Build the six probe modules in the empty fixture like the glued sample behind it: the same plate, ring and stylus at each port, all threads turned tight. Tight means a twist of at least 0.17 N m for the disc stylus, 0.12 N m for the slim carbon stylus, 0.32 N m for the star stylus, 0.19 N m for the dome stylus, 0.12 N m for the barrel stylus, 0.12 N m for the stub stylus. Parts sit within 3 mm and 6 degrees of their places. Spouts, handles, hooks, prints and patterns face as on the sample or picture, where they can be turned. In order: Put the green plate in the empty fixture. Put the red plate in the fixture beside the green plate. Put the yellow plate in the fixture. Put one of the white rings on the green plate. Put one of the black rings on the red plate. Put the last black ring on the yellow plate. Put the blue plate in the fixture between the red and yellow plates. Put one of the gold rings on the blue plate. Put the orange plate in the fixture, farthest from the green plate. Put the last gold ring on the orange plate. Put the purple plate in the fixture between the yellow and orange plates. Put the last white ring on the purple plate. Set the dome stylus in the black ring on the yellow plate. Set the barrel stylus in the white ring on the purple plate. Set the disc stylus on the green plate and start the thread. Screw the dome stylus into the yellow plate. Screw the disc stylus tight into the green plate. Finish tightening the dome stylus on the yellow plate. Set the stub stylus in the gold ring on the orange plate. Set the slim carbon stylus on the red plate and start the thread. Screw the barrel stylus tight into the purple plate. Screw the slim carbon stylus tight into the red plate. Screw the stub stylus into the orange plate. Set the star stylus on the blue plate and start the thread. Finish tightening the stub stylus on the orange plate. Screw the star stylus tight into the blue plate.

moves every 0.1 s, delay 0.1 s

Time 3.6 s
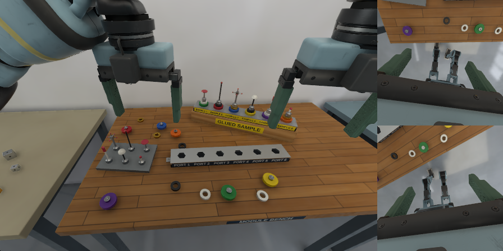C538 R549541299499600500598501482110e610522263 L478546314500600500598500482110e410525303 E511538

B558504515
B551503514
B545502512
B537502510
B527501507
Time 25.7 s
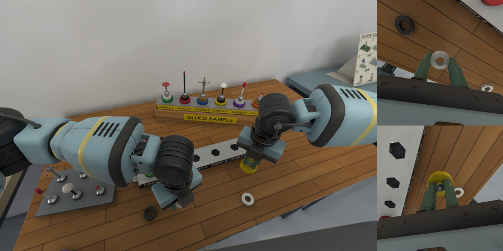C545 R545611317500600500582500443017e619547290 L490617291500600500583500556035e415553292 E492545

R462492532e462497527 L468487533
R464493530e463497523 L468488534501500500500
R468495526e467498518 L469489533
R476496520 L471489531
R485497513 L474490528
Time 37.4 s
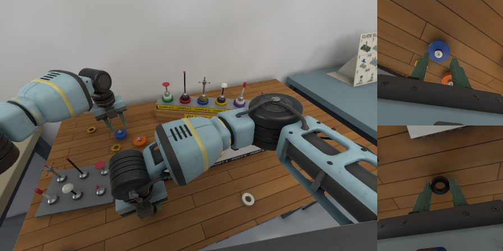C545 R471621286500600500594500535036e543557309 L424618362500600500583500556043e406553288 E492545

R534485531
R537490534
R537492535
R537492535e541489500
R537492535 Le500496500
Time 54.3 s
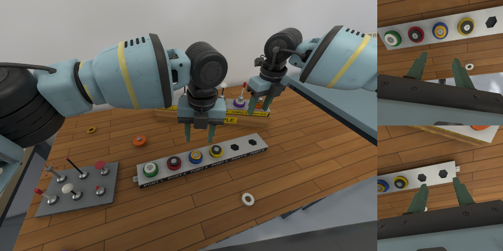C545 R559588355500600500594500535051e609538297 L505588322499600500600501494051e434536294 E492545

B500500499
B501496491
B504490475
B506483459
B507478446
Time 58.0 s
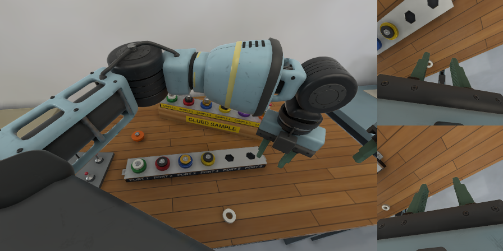C545 R616588304500600500598500480051e628538228 L550589306500600500582500443042e475536320 E524545

L456512523500497500500e455505517
L454513523e453504514
L453513524500498500500e452505511
L453513525500497500500
L453513525
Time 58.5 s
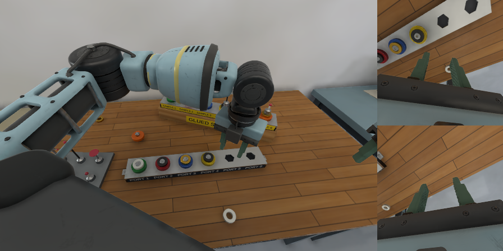C545 R616588304500600500598500480051e629538228 L527595318500600500584500446042e450539328 E524545

L453512524500498501500
L453512524500497500500
L453513524e454505495
L454513524500498500500e458503493
L454512524500497501500e457504490
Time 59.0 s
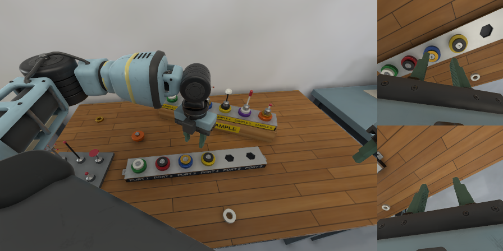C545 R616588304500600500598500480051e629538228 L500603332500600500587500450042e423544329 E524545

L453513524e459506488
L454512525500498500500e461505486
L453514524500497500500e464506485
L453512524501497500500e467504484
L453512524e470503484
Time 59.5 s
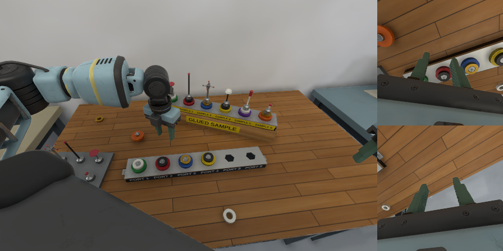C545 R616588304500600500598500480051e629538228 L474610345500600500589500454042e401547322 E524545

L454512524500498500500e474503484
L455512524500497500500
L459511522
L469509516500498500500
L481505511501497500500
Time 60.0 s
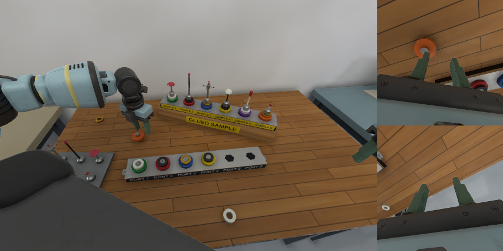C545 R616588304500600500598500480051e629538228 L449617358500600500591500458042e388549313 E524545

L491502505
hold
hold
L499504499
L498509498
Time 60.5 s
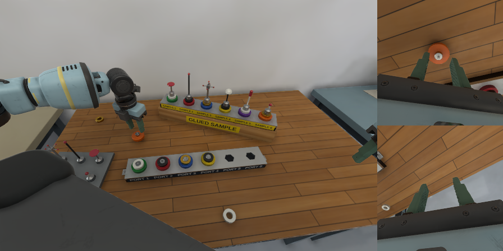C545 R616588304500600500598500480051e629538228 L444618360500600501592500460042e385549312 E524545

L498514498
L498516498
L499513499
L500509500
L500504500
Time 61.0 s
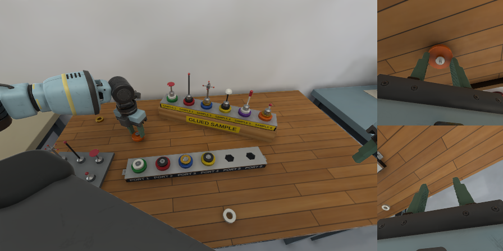C545 R616588304500600500598500480051e629538228 L443625359500600500592500460042e385551311 E524545

hold
L500501500499500500460
L500501500499500500460
L500501500500500500462
hold
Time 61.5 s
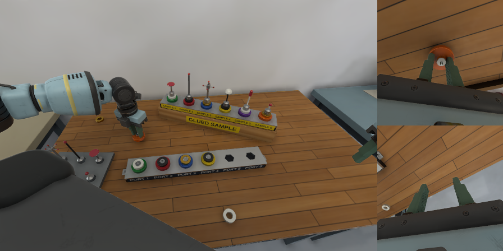C545 R616588304500600500598500480051e629538228 L443625359500600500592500460018e386552312 E524545

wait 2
L500500500
L500493500
L501483500
L510472498e501489502
L522468494
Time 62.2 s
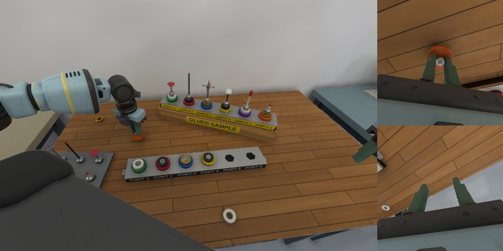C545 R616588304500600500598500480051e629538228 L443622359500600500592500460017e385551311 E524545

L536476491
L548487489
L553496488
L554498487e536498520
L553498487e539497519
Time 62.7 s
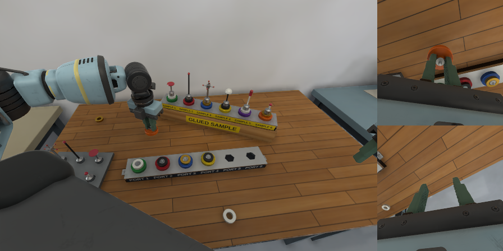C545 R616588304500600500598500480051e629538228 L464611354500600500592500460017e396548319 E524545

L552497488e541498517
L553497488
L554497488
L553498487
L553498487500500500500e549499507
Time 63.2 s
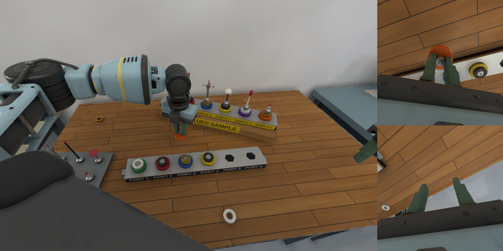C545 R616588304500600500598500480051e629538228 L493610348500600500592500460017e419547328 E524545

L553497487e550498504
L552497488e549499500
L553498487e551500497
L554498487e552500493
L553498488e552502490
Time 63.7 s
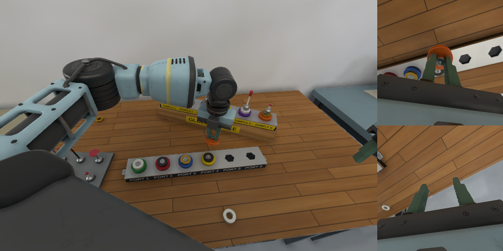C545 R616588304500600500598500480051e629538228 L523609341500600500592500460017e447547329 E524545

L553496488e552501486
L549498488500500500500e550501482
L546498489e547500479
L534499492e535501482
L522500495e523501487
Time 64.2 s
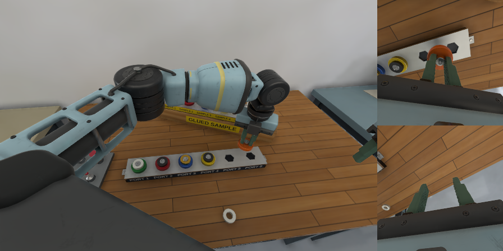C545 R616588304500600500598500480051e628538228 L551608334500600500592500460017e476548320 E524545

L510499499
hold
hold
L500500500
L500501500
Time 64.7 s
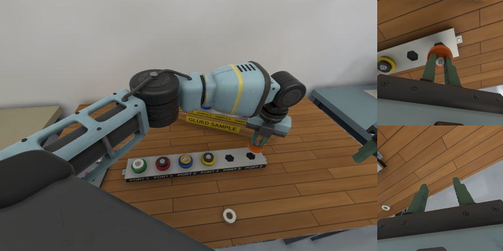C545 R616588304500600500598500480051e629538228 L557608333500600500592500460017e482548317 E524545

L500508500
L499516499
L499521499
L499523499
L500519499
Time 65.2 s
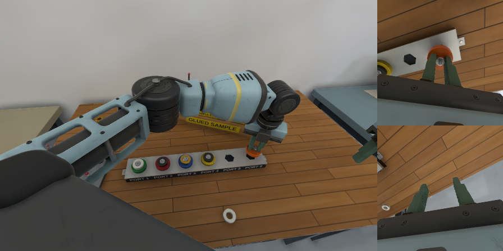C545 R616588304500600500598500480051e629538228 L557615333500600500592500460017e482551317 E524545

L500512499499499500500
L500505500499491500500
L500505500500482500500
L500505500500477500500e500500501
L500505500499477500500e500500501
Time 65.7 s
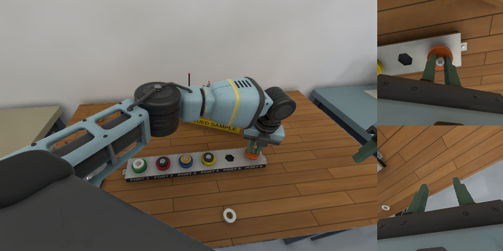C545 R616588304500600500598500480051e629538228 L557618333500600500597500477017e482555316 E524545

L500505500499477501500e500502500
L499505500499477501500e501502499
L499505500499477501500e501502499
L499505500499477501500
L498505500500477501500
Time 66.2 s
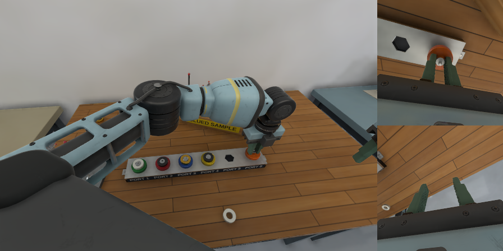C545 R616588304500600500598500480051e629538228 L557618333501600500598499519017e482554316 E524545

L498505500499477502500
L499505500499477501500
L499505500500479501500
L499507501
L499508500499500501500
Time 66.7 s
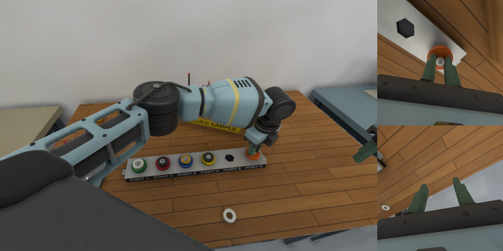C545 R616588304500600500598500480051e629538228 L557618333501600500583499555017e482554317 E524545

L499508500500503501500
L499508500500502501500
hold
hold
L499503500
L499498500
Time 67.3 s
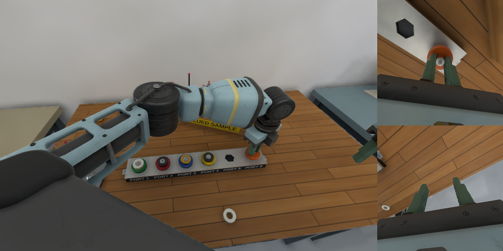C545 R616588304500600500598500480051e629538228 L557618333501600500585499553017e482555317 E524545

hold
L499498500
L498502500
L499505500500501500500
L500505500500508500500
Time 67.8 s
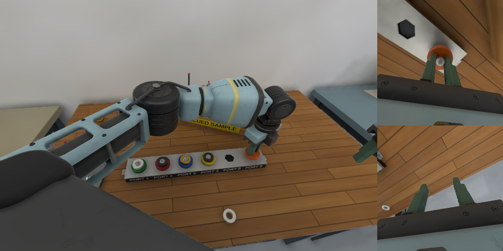C545 R616588304500600500598500480051e629538228 L556618333500600500585500553017e481554317 E524545

L499503500500516501500e502498499
L499503500500519500500
L500500500500519500500
L500500500500521500500
L500500499500522500500
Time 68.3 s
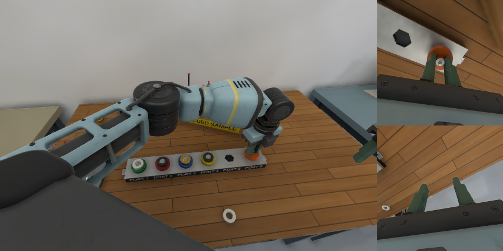C545 R616588304500600500598500480051e629538228 L556619333500600500595500530017e482554316 E524545

L500500499500522500500
L500500499500521500500
L500500499500521500500
L500500500500522500500e500497500
L499500500500522500500
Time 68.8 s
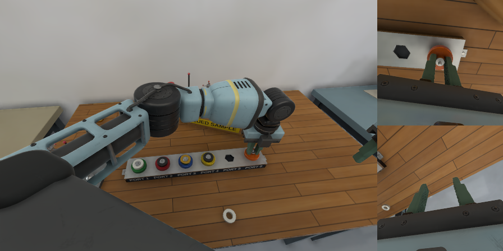C545 R616588304500600500598500480051e629538228 L556619333500600500600500494017e482555316 E524545

L500500500500523500500
L500500500500523500500
L500500500500520500500
L499502500500510500500
L499503500500501500500
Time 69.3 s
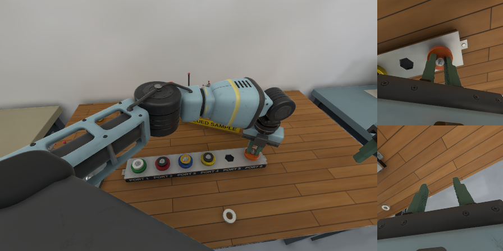C545 R616588304500600500598500480051e629538228 L557619333500600500591500459017e482554316 E524545

L499503500500498500500
hold
hold
L500501500500498500517
L500502500
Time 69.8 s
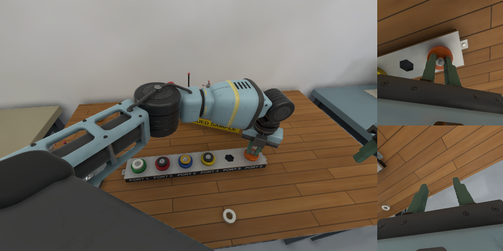C545 R616588304500600500598500480051e628538228 L556620333500600500591500459017e482555316 E524545

hold
L500500500
L500493500
L498484501500499500521
L489474504500497500500e487483509
